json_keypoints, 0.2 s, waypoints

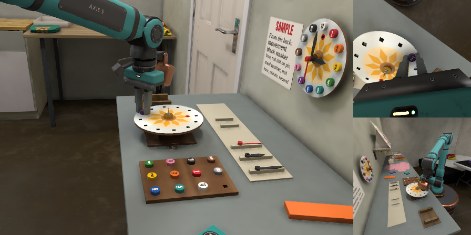R 469 294 62, -1 0 -100, -62 79 1, 19. Base. Camera 288 -531 414, 30 86 -41, 95 -31 5
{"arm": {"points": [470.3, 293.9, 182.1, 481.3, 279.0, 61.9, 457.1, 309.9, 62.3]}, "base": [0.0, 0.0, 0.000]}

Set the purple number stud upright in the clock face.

{"arm": {"points": [469.8, 295.6, 183.7, 478.6, 283.2, 63.7, 459.4, 307.6, 63.8]}, "base": [0.1, 0.0, 0.000]}
